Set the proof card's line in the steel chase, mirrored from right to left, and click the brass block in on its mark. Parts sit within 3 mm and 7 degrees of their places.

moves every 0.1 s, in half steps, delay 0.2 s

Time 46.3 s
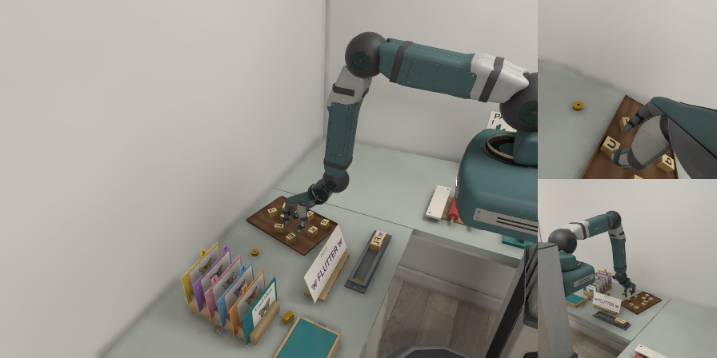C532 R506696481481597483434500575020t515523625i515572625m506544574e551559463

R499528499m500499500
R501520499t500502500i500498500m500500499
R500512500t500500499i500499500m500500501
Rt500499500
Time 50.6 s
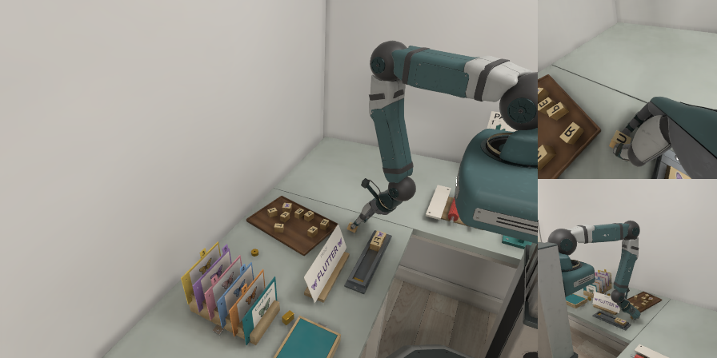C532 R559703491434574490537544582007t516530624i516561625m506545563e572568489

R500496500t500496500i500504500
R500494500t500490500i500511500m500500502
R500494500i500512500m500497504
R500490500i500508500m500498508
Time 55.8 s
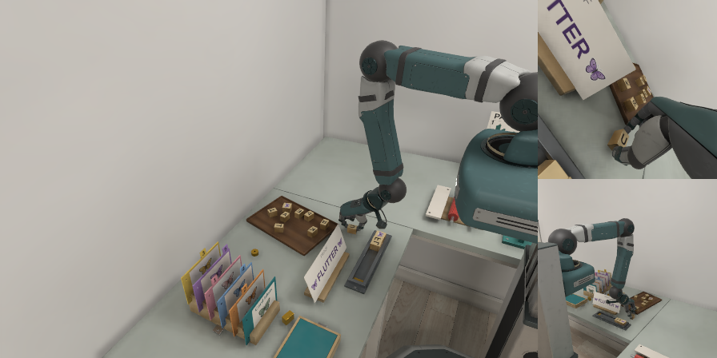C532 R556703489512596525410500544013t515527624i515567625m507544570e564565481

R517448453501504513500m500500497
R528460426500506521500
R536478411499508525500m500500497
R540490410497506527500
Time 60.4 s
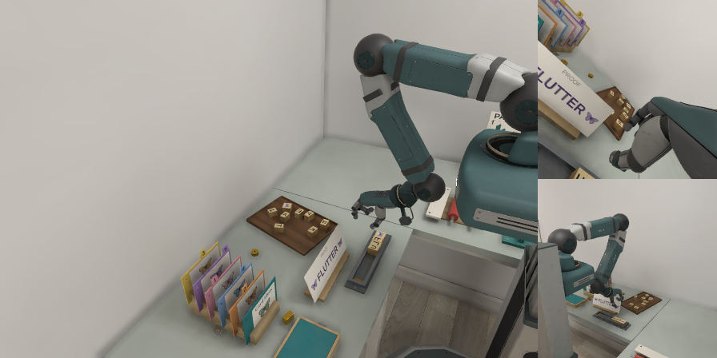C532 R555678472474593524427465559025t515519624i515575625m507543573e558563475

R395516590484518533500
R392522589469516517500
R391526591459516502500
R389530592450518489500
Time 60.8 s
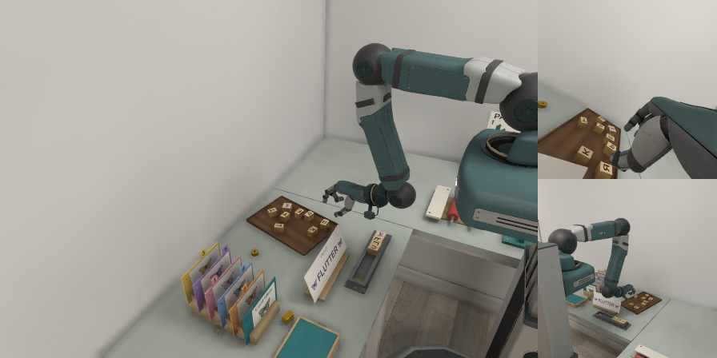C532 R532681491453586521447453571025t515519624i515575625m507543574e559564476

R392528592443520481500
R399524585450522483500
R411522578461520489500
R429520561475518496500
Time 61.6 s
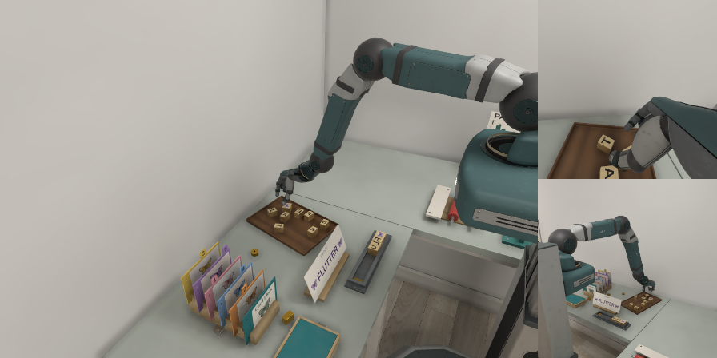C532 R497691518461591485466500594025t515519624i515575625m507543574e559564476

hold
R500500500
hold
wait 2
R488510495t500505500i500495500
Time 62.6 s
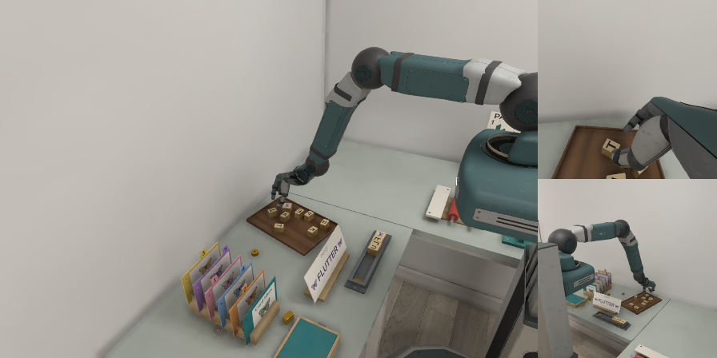C532 R493694517460590485464500593019t516523624i515571626m507543574e558568475

R494532497i500497500
R500522500t500499500i500499500
R501512501t500501500
R501506501i500501500
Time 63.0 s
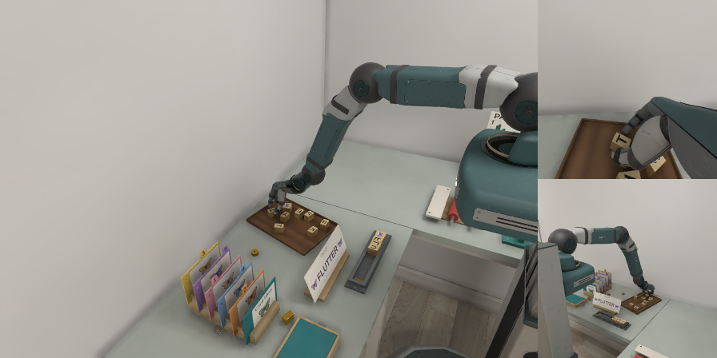C532 R491702516460590484463500593017t516523624i515568626m507543574e557578474

R500502500
hold
hold
Rt500505500i500494500
Rt500510500
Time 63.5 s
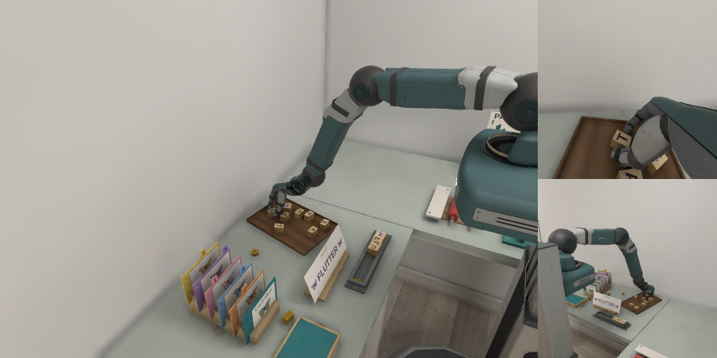C532 R491703516460590484463500593017t516524624i515569626m507543574e557578474

Rt500504500i500494500
Rt499504500i500494500
Rt499500500i500498500
Rt500505498i500495498
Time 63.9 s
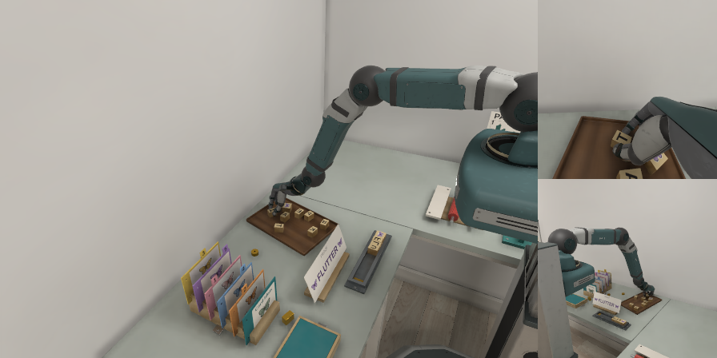C532 R491703516460590484463500593008t516530624i515564626m507543574e557578474

Rt501509497i501492497m500500497
Rt501511497i501491497
R500498500m500500497
R504484499499502501500i502491497m500500497
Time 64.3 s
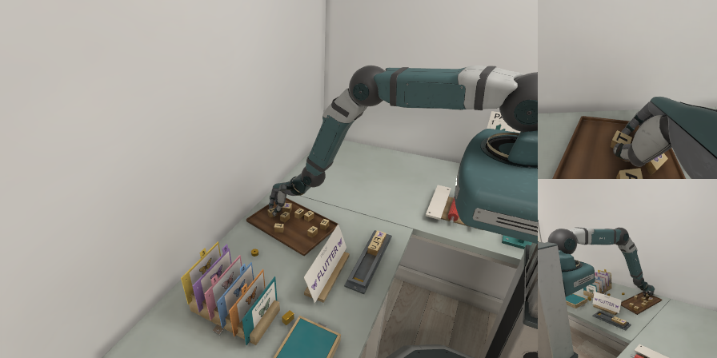C532 R491703516460590484463500593006t515531624i515562625m507543572e557578474

R513470499499504501500m500500497
R538460495494512505500m500500497
R566458486490520509500
R595466479486528515500m500500497
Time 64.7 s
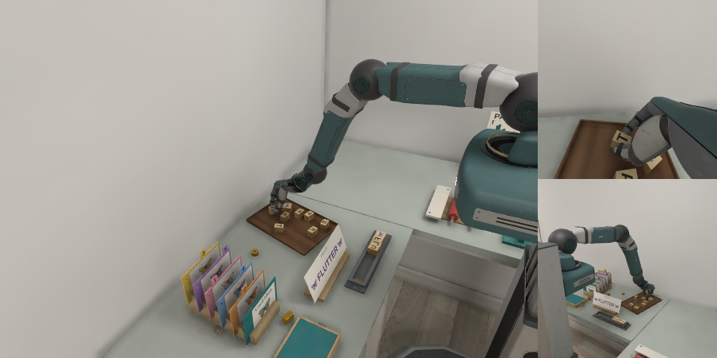C532 R494697516458589484467501594006t515532624i516562625m507543568e557571475

R616480473484536518500
R625490465478540514500m500500497
R627496461471542510500
R625502457466544504500
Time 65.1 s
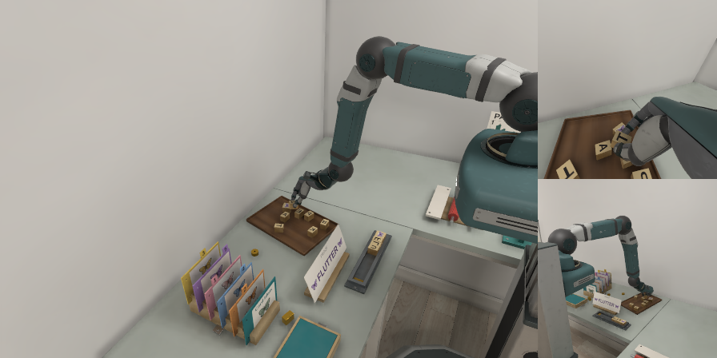C532 R517692510445582486490510599006t515532624i516562625m507543565e562561479

R621508452463544501500m500501499
R620514448467546503500
R618520445473546506500
R602528449478540506500
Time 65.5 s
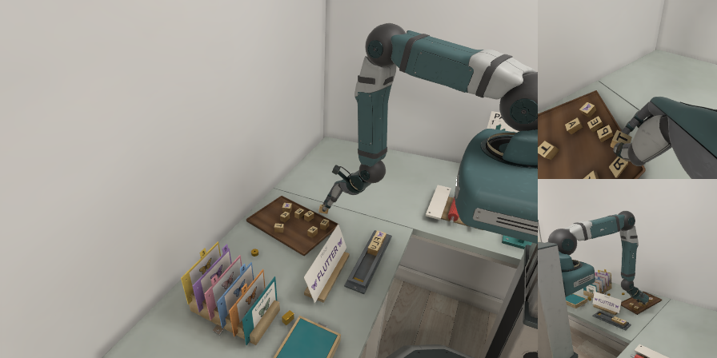C532 R539692502438577485517532593006t515532624i516562625m507544563e567557483

R579534456484532506500
R550536471490520504500
R528534486493512501500
R513526494
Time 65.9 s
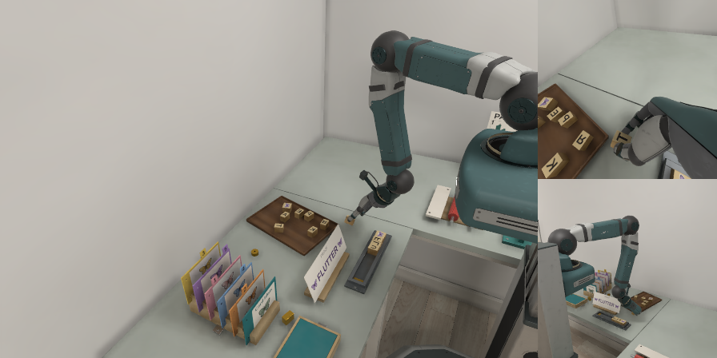C532 R559699491431572492539546580006t515532624i516562625m507544563e572564488

R504518499
R499510501
R494506503t502510497m500501499
hold
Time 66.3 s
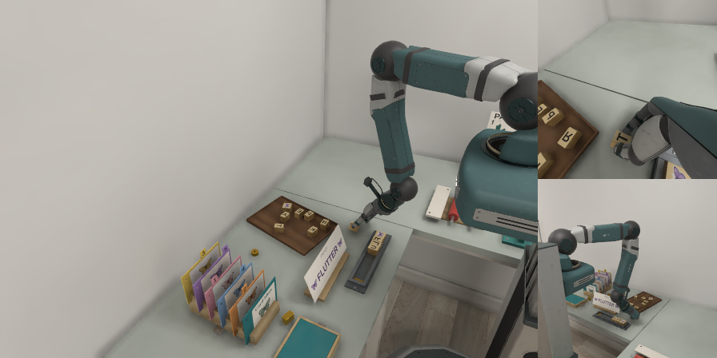C532 R560703491431572493541547578006t515532624i516562625m507544563e572569489

hold
hold
R500498500t500505499i500495499
Rt499500500i500499500
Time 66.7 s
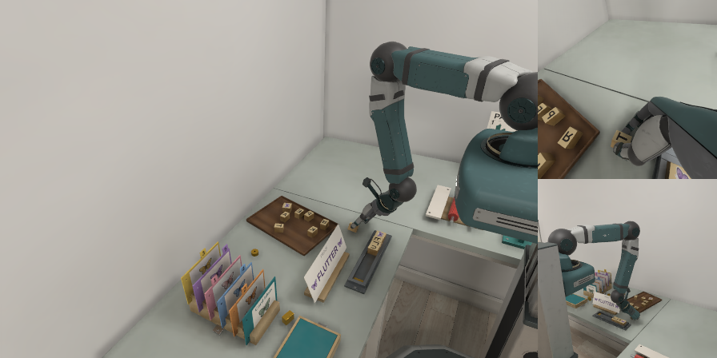C532 R560703491431572493541547578007t516532624i516562625m507545562e572569489

R500496500t500498500i500502500
R500496500t500496500i500504500
R500494500t500489500i500511500m500499503
R500492500t500489500i500511500m500498507
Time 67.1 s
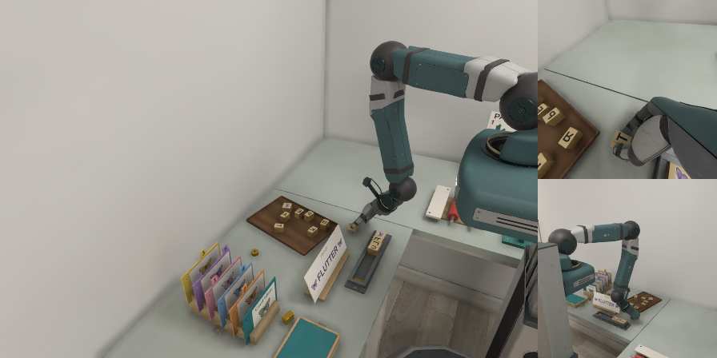C532 R560703491431572493541547578010t516530624i516564625m507545562e572568489

R500488500i500507500m500498507
R499482499501496499500m499499507
R497464500509482492500t499499500m499500505
R496448501516464485500i499500500
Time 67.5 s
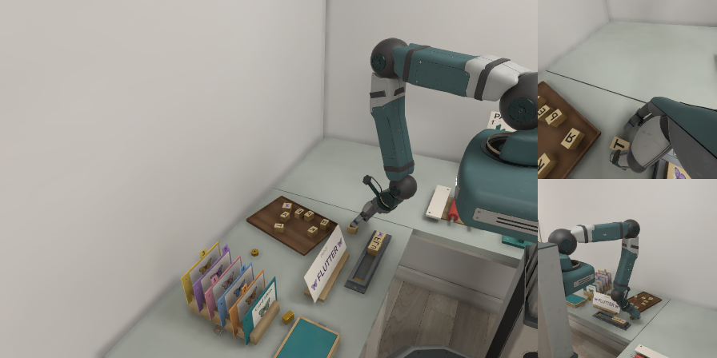C532 R560701491431572493541547578024t516519624i516575625m507543569e572566489

R494454500524444476500m500501502
R490470498531430469500
R486482496534422466500
R488488495536422465500
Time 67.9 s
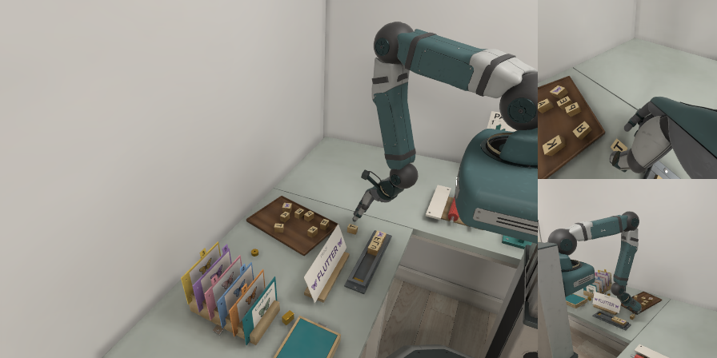C532 R559692491445582484519531593025t515519624i515575625m506543574e573557488

R489492494536422465500
R488494492537424466500
R488496489537424467500
R489500488537424466500
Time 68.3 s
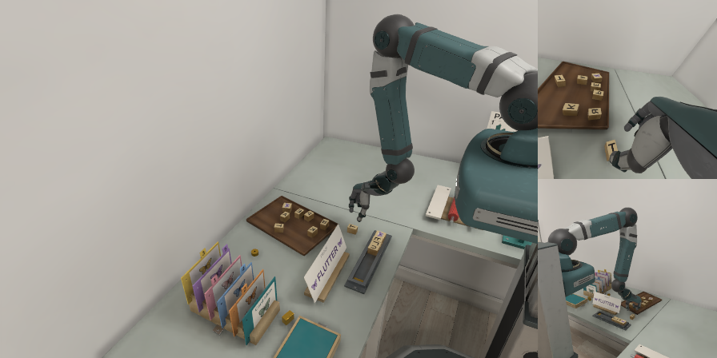C532 R558690490482598488462505593026t515519624i515575625m506544574e571552485

R489502488537428466500
R492502488533434471500
R493504490528448477500
R496506493522462483500
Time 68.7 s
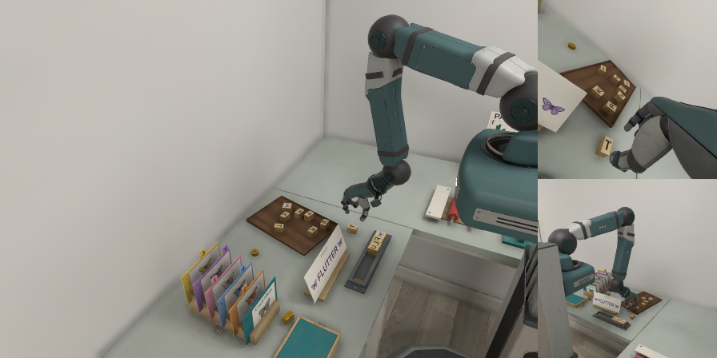C532 R557690489506599511421498561026t515519624i515575625m506544574e567552481

R497506497512476489500
R499506499506488495500
hold
hold
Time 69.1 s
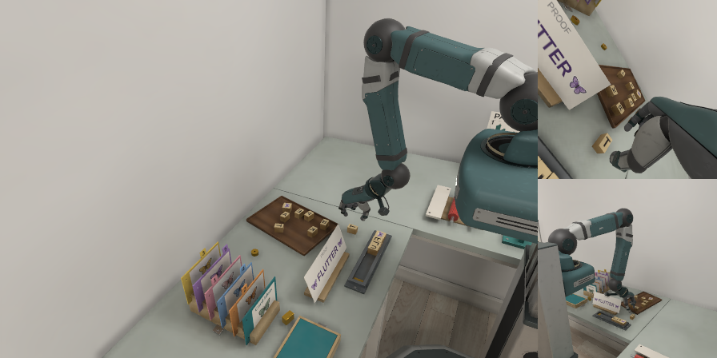C532 R557692488512596524410500544026t515519624i515575625m506544574e565554480

R501500499500500500500
hold
R500500500
hold
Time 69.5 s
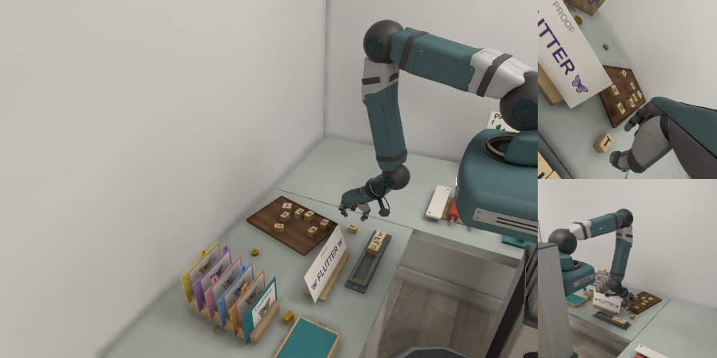C532 R557692488512596524410500544026t515519624i515575625m506544574e565554480

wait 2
R500508503493510504500t500501500
R500518506487520506500
R500532508485522508500
R498540507488520508500
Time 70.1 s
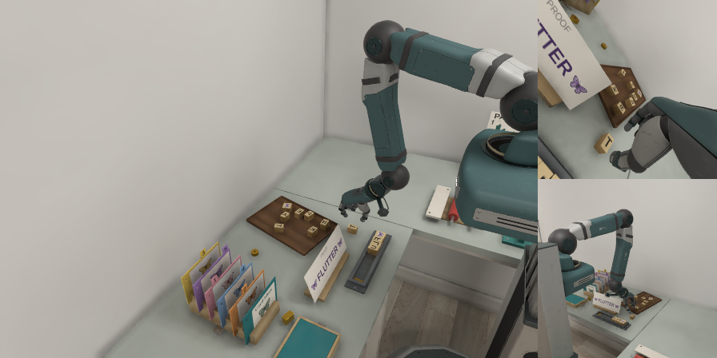C532 R557693488511597521412500548025t515519624i515575625m506544574e565554480

R500540503493512504500
R501532501497504503500
R500522500
R500512500500500500500
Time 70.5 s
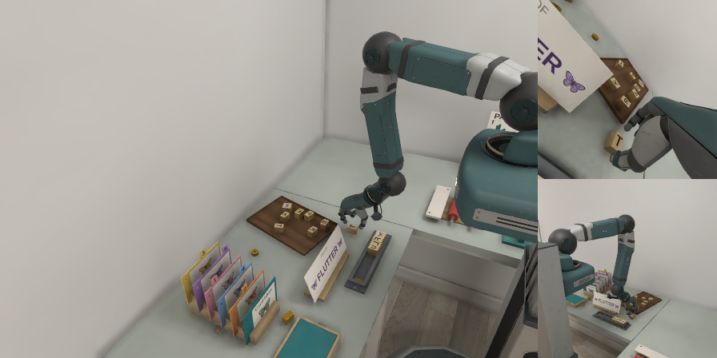C532 R557702489509599512419500558025t515519624i515575625m506544574e565563482

hold
R500502500
hold
hold
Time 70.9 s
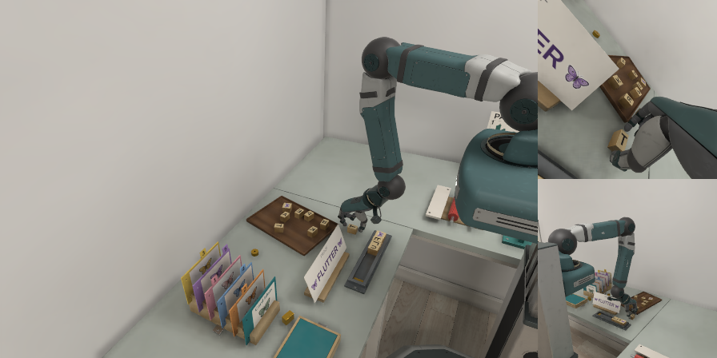C532 R557703489509599512419500558025t515519624i515575625m506544574e565564483

Rt500505500i500494500
Rt500501500i500498500
Rt501505499i501494499m500500499
Rt500504500i500494500m500500501
Ri500495500m500500501
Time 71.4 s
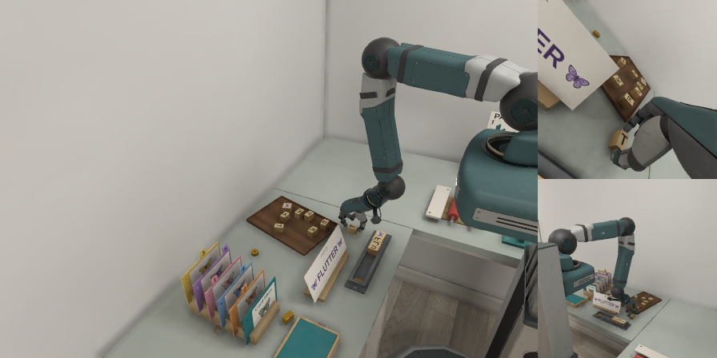C532 R557703489509599512419500558021t515522624i515572625m506544574e565564483

Ri500496500
Rt500501500i500498499
Rt501505499i501494498m500500498
Rt501509498i501491498m500500497
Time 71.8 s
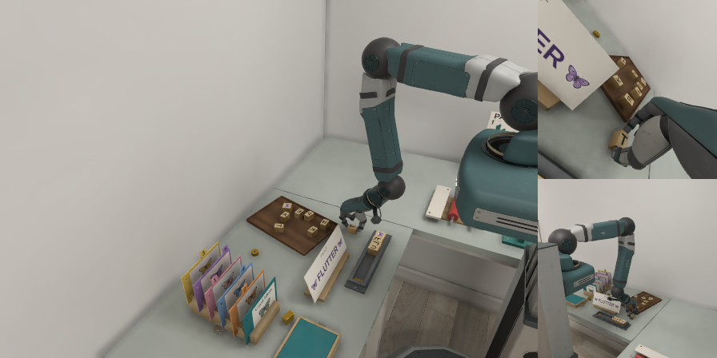C532 R557703489509599512419500558016t515525624i515567626m506544574e565564483

Rm500500497
R500498500t500510498i501491498m500500497
R503486497i501490498m500500497
R505472490501500501500m500500497
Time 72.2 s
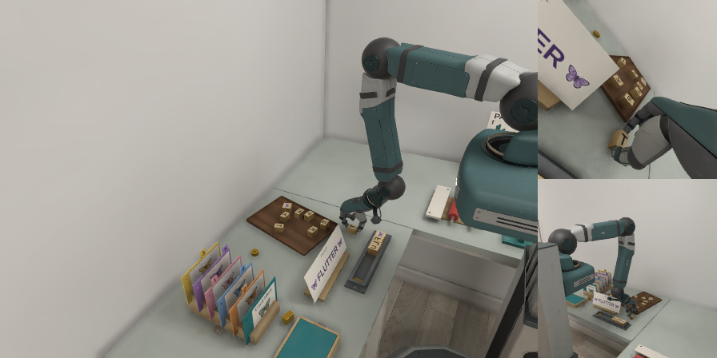C532 R557703489509599512419500558014t515526624i515566625m506544571e565564483

R513458472503500506500m500500497
R524452449504500510500
R537456421506500516500t501510498m500500497
R545468403505498520500
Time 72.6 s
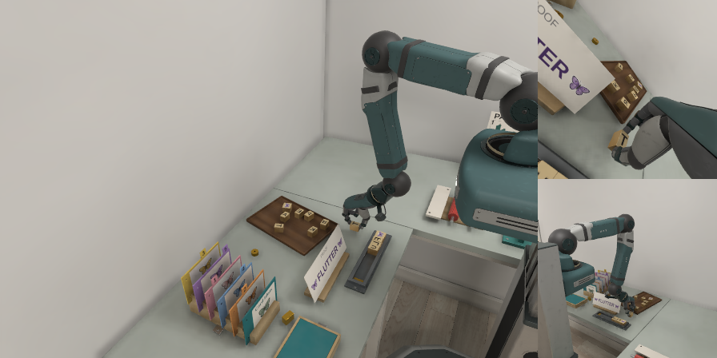C532 R559695484505599514419496558014t515526624i515566625m506544567e564559481

R542482397502498520500m500500497
R532492404496498520500
R511500423495496521500
R494506446496496520500m500501499
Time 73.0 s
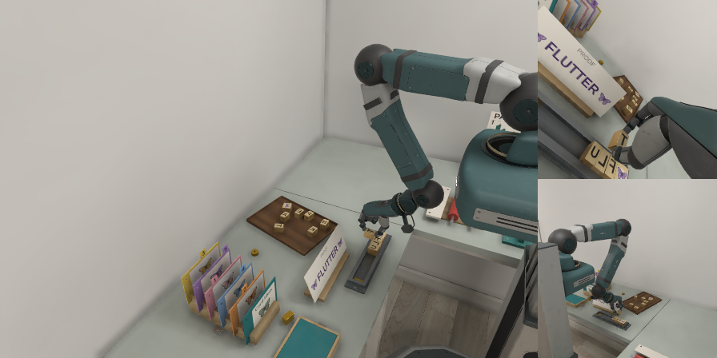C532 R567690464491598515420484557014t515526624i515566625m506544564e558571475

R490510471499498514500
R492510488498498507500
hold
hold
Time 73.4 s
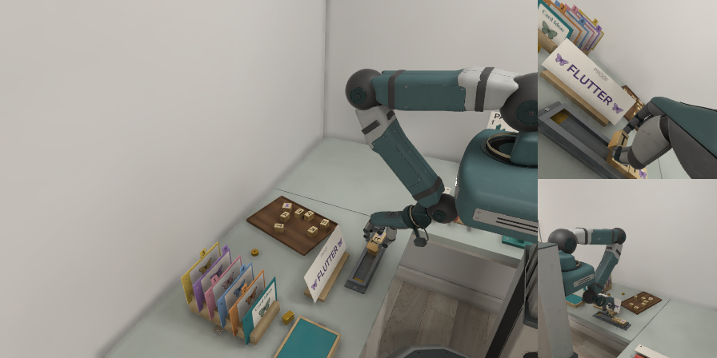C532 R565692456481597513420477556015t515526624i515566625m506545563e553580469

hold
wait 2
R500516500
R500530500
R501530501
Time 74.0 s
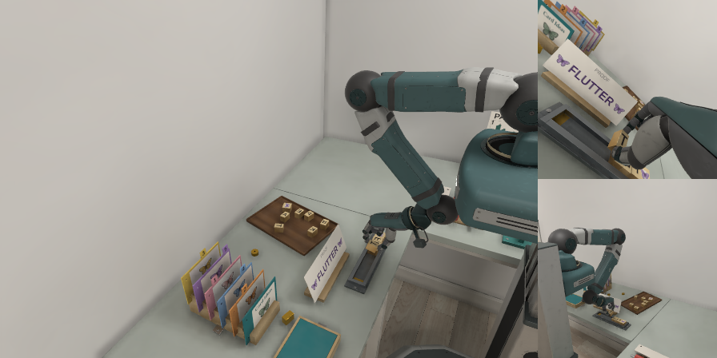C532 R565692456481597513420477556015t515526624i515566625m506545563e553580469

R501520501
R501512501
R501508499499500499500
R501504499499500496500
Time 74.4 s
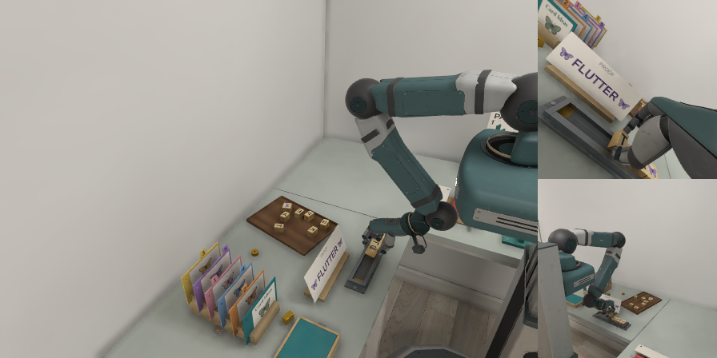C532 R565698456481597513420477556015t515526624i515566625m506545563e554585469

R503502500496500493500
R500502500492500488500
R499504501488500484500
R497506503488500481500
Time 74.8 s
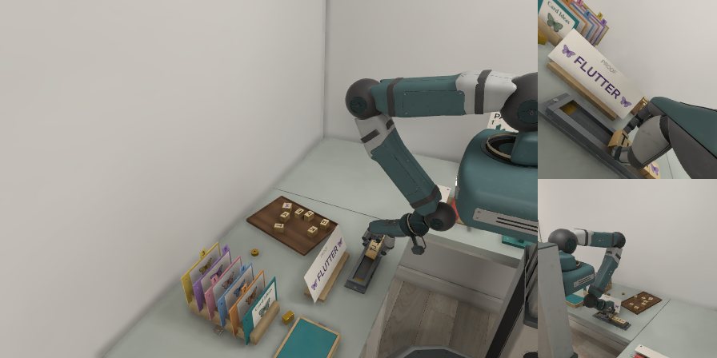C532 R566699456484598511420481556014t515526624i515567626m506545563e554582469

R496508504488500484500
R496508504489500485500
R496508504491500487500
R500506508496500490500
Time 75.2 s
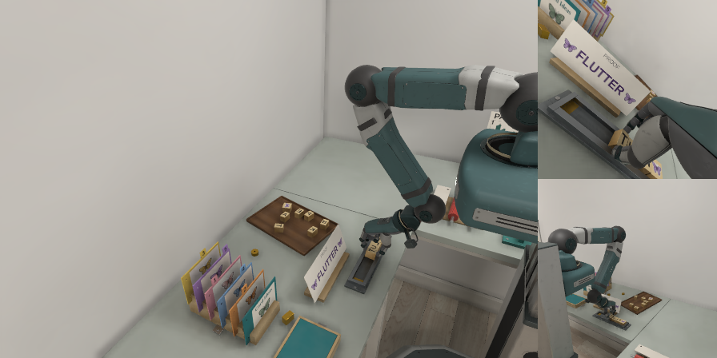C532 R565700456496600503418495557014t516527624i515567626m506545563e553574469

R505504512502500496500
R507504510
hold
hold
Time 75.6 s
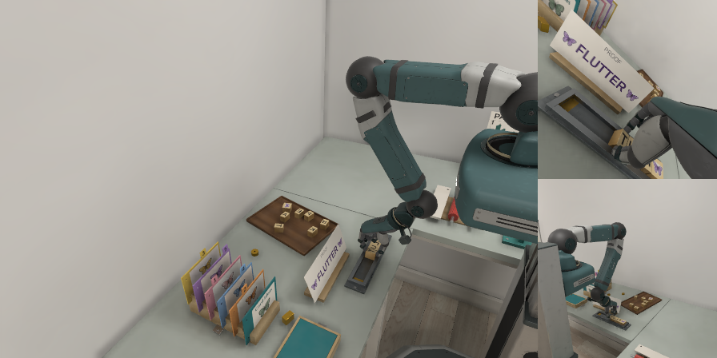C532 R565701458501600501418501557014t516527624i515567626m506545563e554572471

R501502501t498508498
Rt499506499i501492498
Rt499502499i500497499
R501500501t500499500i500501500
R501498501t500497500i500503500
R501496501t500495500i500505500
R500490500t499493500i500508500m500499505
